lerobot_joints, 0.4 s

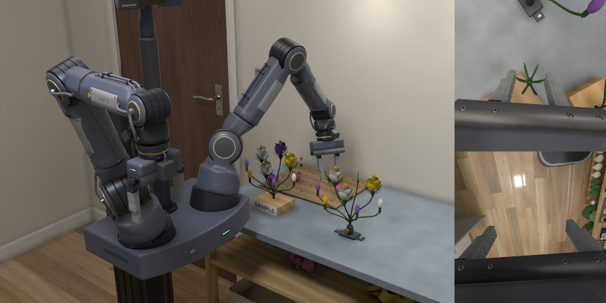R joints 23 -2 18 92 -19 89 -5, 358 -337 416, 0 0 -100, 0 100 0, 110. L joints 36 23 -47 103 38 55 37, 224 552 145, 26 -18 -95, -64 -77 -3, 45. Torso joints 574. Base. Camera 1239 -1063 973, -63 68 -36, 74 67 -4
{"right_j1.pos": 22.9, "right_j2.pos": -2.4, "right_j3.pos": 18.0, "right_j4.pos": 91.6, "right_j5.pos": -19.1, "right_j6.pos": 89.1, "right_j7.pos": -4.7, "right_grip.pos": 100, "left_j1.pos": 36.5, "left_j2.pos": 23.4, "left_j3.pos": -47.3, "left_j4.pos": 102.9, "left_j5.pos": 38.0, "left_j6.pos": 54.6, "left_j7.pos": 36.7, "left_grip.pos": 41, "t1.pos": 574.2, "forward.pos": 0.0, "left.pos": 0.0, "turn_left.pos": 0.0}

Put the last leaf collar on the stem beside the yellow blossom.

{"right_j1.pos": 22.9, "right_j2.pos": -2.4, "right_j3.pos": 18.0, "right_j4.pos": 91.6, "right_j5.pos": -19.1, "right_j6.pos": 89.1, "right_j7.pos": -4.7, "right_grip.pos": 100, "left_j1.pos": 39.4, "left_j2.pos": 18.7, "left_j3.pos": -44.9, "left_j4.pos": 100.2, "left_j5.pos": 44.1, "left_j6.pos": 68.4, "left_j7.pos": 40.4, "left_grip.pos": 40, "t1.pos": 574.2, "forward.pos": 0.1, "left.pos": -0.2, "turn_left.pos": 0.0}
